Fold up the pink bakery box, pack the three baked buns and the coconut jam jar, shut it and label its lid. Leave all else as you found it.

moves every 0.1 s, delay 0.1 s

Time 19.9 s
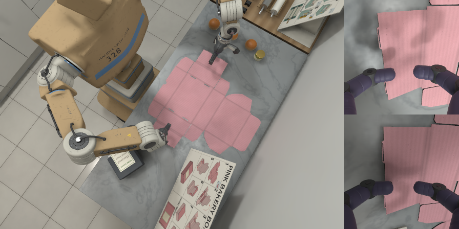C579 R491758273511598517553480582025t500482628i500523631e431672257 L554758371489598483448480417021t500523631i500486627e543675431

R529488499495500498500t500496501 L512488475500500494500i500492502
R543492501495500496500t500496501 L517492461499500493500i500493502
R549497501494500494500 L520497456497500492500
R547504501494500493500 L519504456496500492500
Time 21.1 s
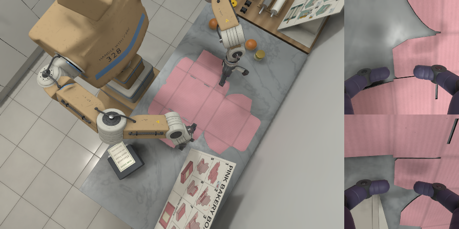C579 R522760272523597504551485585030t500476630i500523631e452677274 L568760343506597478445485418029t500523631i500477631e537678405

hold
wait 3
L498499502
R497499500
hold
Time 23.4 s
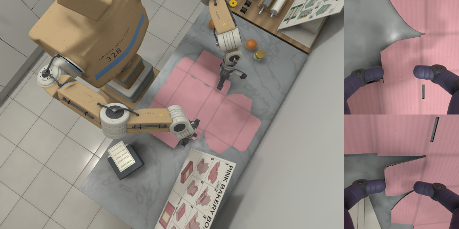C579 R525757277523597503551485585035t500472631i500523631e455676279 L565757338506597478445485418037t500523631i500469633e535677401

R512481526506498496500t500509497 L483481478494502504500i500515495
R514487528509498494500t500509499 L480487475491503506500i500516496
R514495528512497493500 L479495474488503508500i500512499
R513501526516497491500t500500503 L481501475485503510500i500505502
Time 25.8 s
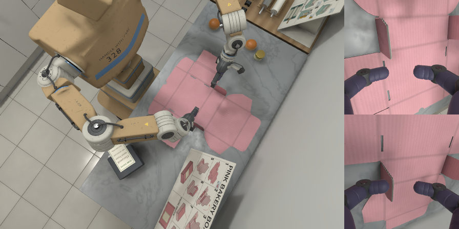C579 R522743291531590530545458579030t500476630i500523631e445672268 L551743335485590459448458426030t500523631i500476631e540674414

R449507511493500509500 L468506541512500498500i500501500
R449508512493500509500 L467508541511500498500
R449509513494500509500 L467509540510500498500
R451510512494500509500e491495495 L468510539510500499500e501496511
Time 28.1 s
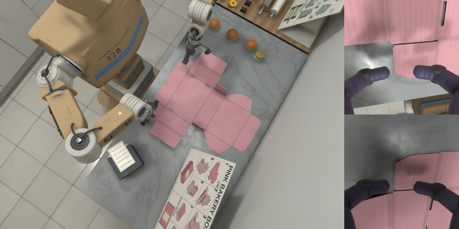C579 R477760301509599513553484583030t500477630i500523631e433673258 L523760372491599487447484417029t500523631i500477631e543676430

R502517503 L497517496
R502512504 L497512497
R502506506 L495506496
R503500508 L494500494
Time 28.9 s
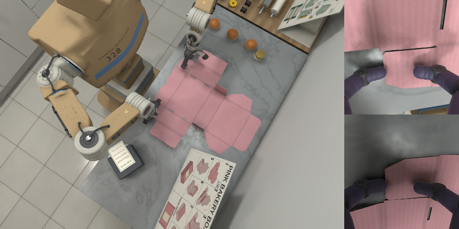C579 R480765304508599513553485583034t500473632i500523631e438676260 L522766368492599488447485416035t500523631i500472633e543679425

R505479509e504485508 L493479493i500509497
R506478512t500507497 L491477489i500511496
R509477517502500499500t500509497 L489477484498500501500i500514495
R512478522505500497500t500510497 L486478479495500503500i500516495
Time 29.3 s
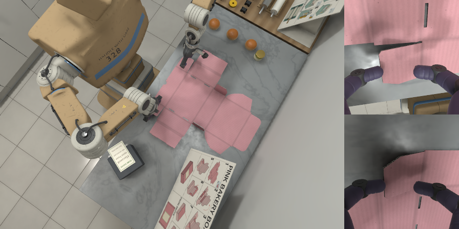C579 R481758306508599513553485583035t500471631i500523631e438671263 L520758366492599488447485416039t500523631i500468633e542675423

R515483526508500495500t500510498 L483482475492500505500i500518495
R516490526511500493500t500507499 L482489473489501507500i500517497e501503501
R515497525514500491500t500502501 L482498474486501509500i500509501
R514503524516500489500t500498502 L483503476483500511500i500502503
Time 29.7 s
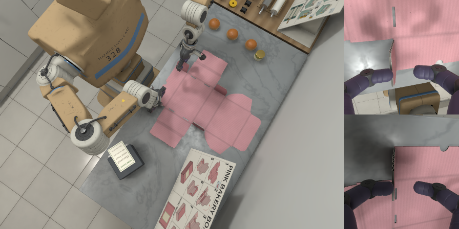C579 R487750316514597522552474581024t500483626i500523631e439669264 L514750357486597479448475418022t500523631i500484625e541672421

R513511523519500488500t500496504 L485511478481500513500i500498504
R511517520520500488500t500495504 L487517482480500513500i500495504
R507520514521500487500t500496503 L490521488479500513500i500493504
R503519508519500487500t500496502e472543482 L494519494480499512500i500493503
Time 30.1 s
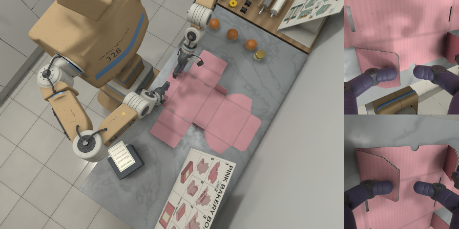C579 R493754325528585544546448572026t500480629i500523631e435683257 L508754347471585457454448428021t500523631i500486628e544685428

R500512503512500491500t500496502e479529489 L498512498487499507500i500493502
Rt500497501e489513495 L499504501494500503500i500493501
R499500500 Li500494501
Rt500498500 L499500501i500495501
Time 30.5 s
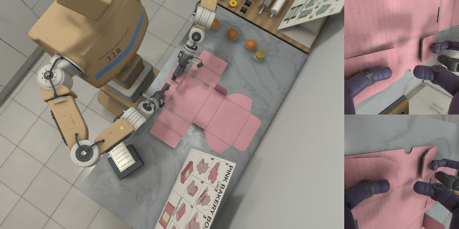C579 R495759327537572558539431561030t500477631i500523631e427694253 L507759345463573442461431439027t500523631i500479631e545697438

R499500500
R498498499t500492500i500505500 L500498501500499500500t500494499i500504500
R496491495497500502500t500484505i500517511 L503492506503499498500i500505500
R495481492493501504500t500476512i500518514 L506483512508500495500t500495500i500505500
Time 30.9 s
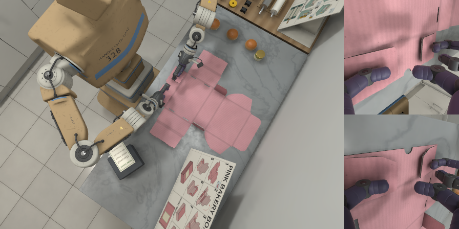C579 R494759327537573558539431561036t500473631i500525631e427694252 L507759345463573442462431438024t500520630i500479631e545697439

R500470491491504506500t500477512i500514511 L508475519515501492500i500505500
R508465491490509508500t500486508i500506505 L506471522521502490500t500498500i500505500
R521468495493515508500t500498503e523465517 L501472522527502489500t500498500i500505500
R531475500498521508500t500507501e527473522 L495477521530501490500t500497500i500505500
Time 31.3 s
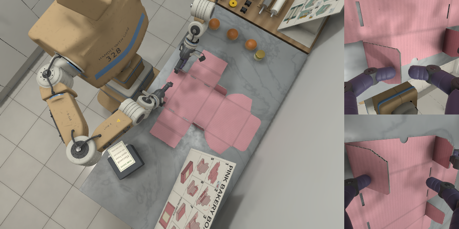C579 R496747323534582545550443565078t500448644i500543645e430683254 L510750353471587461454451426014t500516630i500485631e545684435

R534487502503527511500t500508500 L486488522526501493500t500496500i500505500
R531496502508531515500t500506500 L480498524520501497500t500496500i500505500e487475471
R526504502512533518500 L479508523512501500500t500496500i500505500e492486485
R522510501515535520500 L482513518506501502500t500496500i500505500e499498496
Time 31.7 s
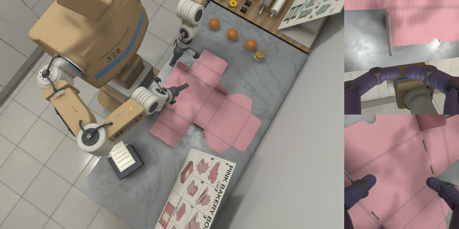C579 R510743323534586537581452535070t500456645i500543645e441676263 L505747363479597491450481416004t500512630i500491631e540669419

R521514501517537522500 L488516511t500496500e502509498
R520515500517536522500 L497515504501500501500t500496500
R519516500516535521500 L501515501t500496500
R516518500514530518500 L502514500t500498498i500505497
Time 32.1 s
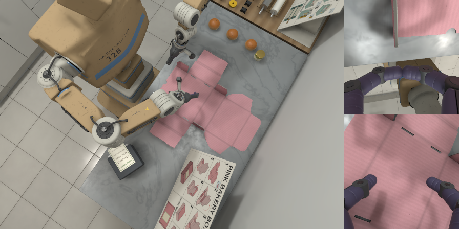C579 R519750323527586543596481479070t500457645i500543645e449682270 L501754367477597495450483415000t500508631i500494632e540670418

R511522501510521512500 L501511500500500500500
R507526502505512506500 L501508500
R503524502502506502500 L500505500
R500519501 Li500504498
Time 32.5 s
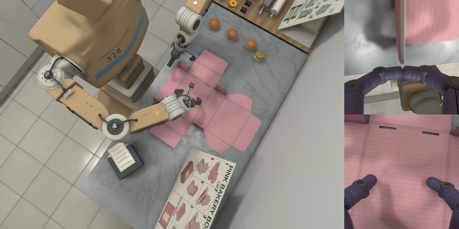C579 R523760323525585547588500453070t500457645i500543645e454691274 L502759367476597495450483415000t500508630i500495631e540674417

R499512500
R498508500
Li500503498
Lt500499499
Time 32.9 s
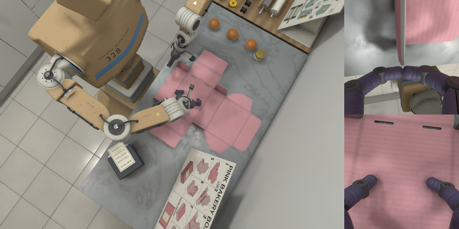C579 R524763323526584547588500452069t500457644i500543645e454694274 L502759367476597495450483415000t500508630i500495631e541674417

Rt500499501
hold
Ri500501501
L501498499
L503498498
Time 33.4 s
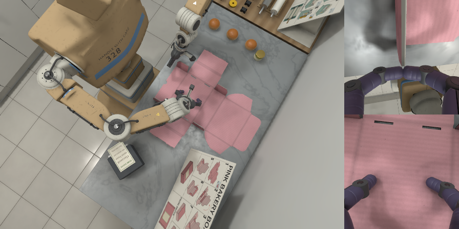C579 R524763323526584547588500452069t500457645i500542645e454694275 L502759367476597495450483415000t500509630i500495630e541674417

Ri500501502 L505499497
L507499497
Ri500502502 L510495495i500502498
Rt500499500 L512491493499500499500t500499499
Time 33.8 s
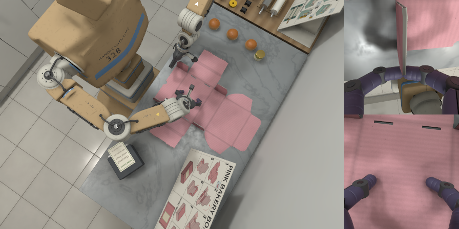C579 R524763323526584547588500452069t500456645i500542645e454694275 L505759366476597495450483415000t500509630i500495630e541674417

L514486491498500497500
L517482488498500496500i500502499
L521483485498500496500t500493496i500511494
Ri500502501 L524486483498500496500t500487491i500519486
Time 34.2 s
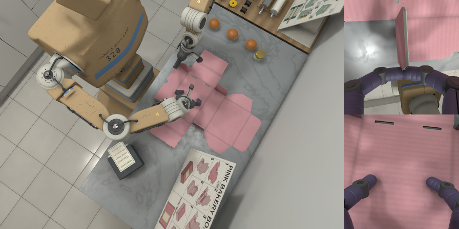C579 R524763323527584547587499451070t500457645i500543645e454694274 L511753362479598493449483416000t500508629i500497629e540671417

L526491483498500496500t500483487i500524480
L526496482497500496500
L525502483497500496500t500483488
L524506484498500496500i500525480
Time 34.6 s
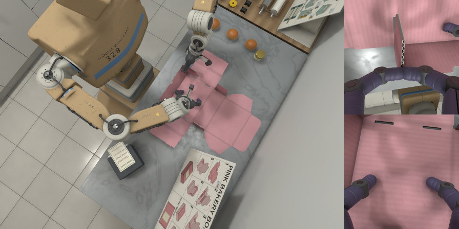C579 R524763323527584547587499451070t500457644i500543645e454694274 L521749354484598489448483417000t500507628i500497628e538667414

L522509486498499496500
L517510489498499497500
Rt500499501i500503501 L509507494
L503504498i500525481
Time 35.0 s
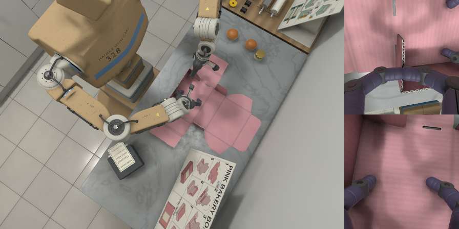C579 R524763323527584547587499451070t500456644i500542645e454694274 L530752349488598487448483417000t500507628i500497629e537669411

L500504500500500499500
hold
hold
L506498497498500496500
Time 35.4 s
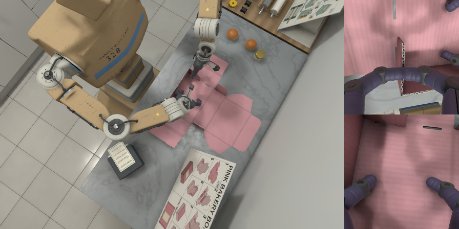C579 R524763323526584547588500452070t500457645i500543645e454694275 L530752349489598487447483417000t500507628i500497628e537669410

Rt500498500 L515492493496500493500
Ri500503501 L526484487493500489500i500525480
L535481482492501487500
R497507501 L543485476491501487500
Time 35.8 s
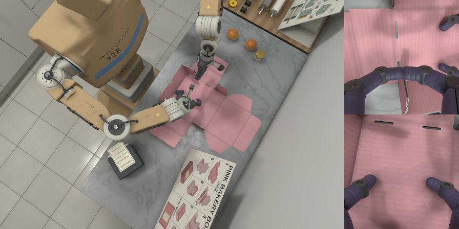C579 R524763323526584547587500452070t500456645i500542645e454694274 L538748344500598480445483418000t500507629i500497629e536667411

L547492470492500488500
Ri500504501 L549498467493499489500
L549501467493500489500
L546506469494500490500
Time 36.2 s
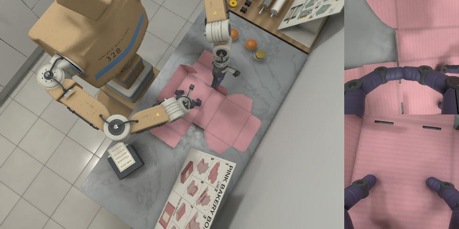C579 R524763323526584547587499452070t500456645i500542645e454694274 L559745332515594470443484420000t500507629i500497629e534667406

L538511475495500492500t500487491i500520484
L524521484496500494500t500491494i500515489
L511528493497500496500t500495496i500509493
L500527500t500499499i500503498
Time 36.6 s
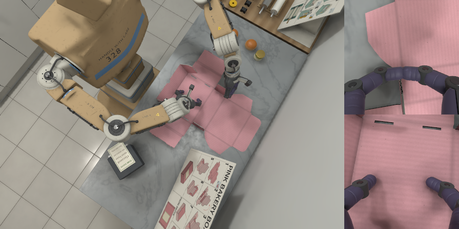C579 R524763323526584547587499452070t500456645i500542645e454694274 L573752322523591465441484421000t500507629i500497629e531675395

L493518505t500502500i500499500
L487506508499500499500i500499500
Ri500505502 L484493510499500498500
L481485511498500497500
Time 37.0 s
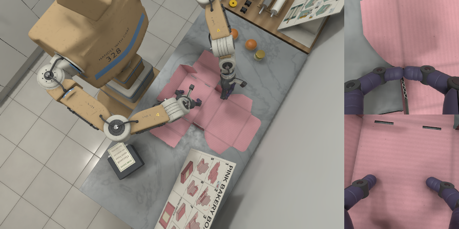C579 R524763323526584547587499452070t500456644i500543645e454694274 L570758324525590464441484421000t500510629i500495630e533679398

L479482512498500497500t500493496i500511493
Rt500499501 L476485514498500497500t500487491i500520485e504483517
Ri500506501 L473488516498500497500t500483488i500526478e504486517
Rt500500501 L471493517498501497500i500523481e504491515
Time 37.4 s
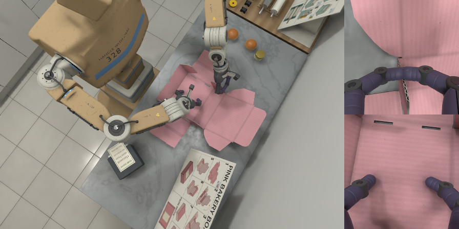C579 R524763323527584547588499452070t500456645i500542646e454694274 L562750328530587460440485421000t500507628i500497628e536672407

Ri500506501 L472499517499501497500t500484489
Ri500506501 L473505517499500497500i500524481
L473510517498500497500
L477513515499500497500i500524481
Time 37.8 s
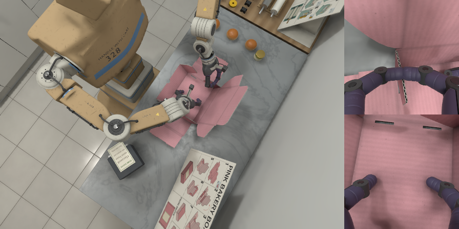C579 R524763323526584547588500452070t500457645i500543646e454694274 L551749335535583457439485422000t500507628i500497628e538668413

L482514512500500498500t500483489
L490511507500500499500
Rt500499500i500506500
Rt500499500
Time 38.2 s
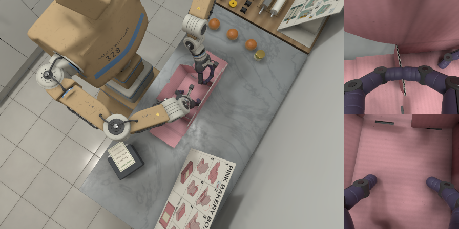C579 R524763323526584547588500452070t500457645i500543646e454694275 L546751338538581455438485423000t500507628i500497629e538669414

hold
hold
R497497499
R496486497
R493468493502500499500i500504501
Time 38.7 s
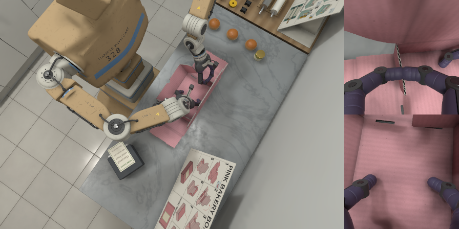C579 R523763323525585546588500452074t500456645i500547645e454694275 L546751338537581455438485423000t500507628i500497628e538669414

R488456488504500497500i500497500e483480479
R481454479508500496500i500495500e472485470
R476460471511500494500e462494463
R470469461513499493500
